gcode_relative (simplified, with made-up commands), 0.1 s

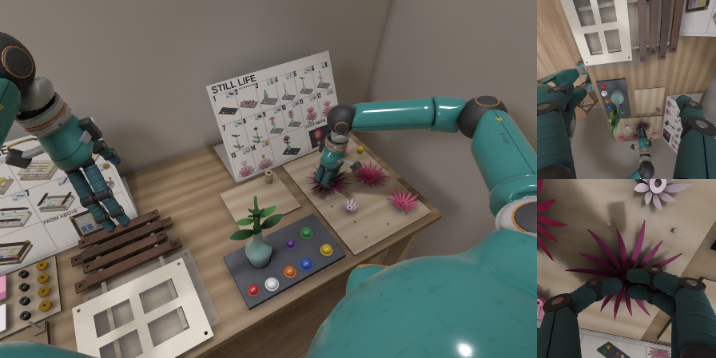R 512 -232 30, 1 0 -100, -35 94 0, 5, tips 0 -14 130, 12 8 131, -12 9 131. L 477 291 343, -4 -19 -98, 98 -18 -1, 126, tips 0 75 145, 12 -74 147, -12 -74 147. Base. Camera 47 227 750, 58 -32 -75, -49 -87 -1

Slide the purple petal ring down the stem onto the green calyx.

T1 G91 G1 X0.2 Y0.5 Z8.8 A0.0 B0.0 C0.0 S2.1
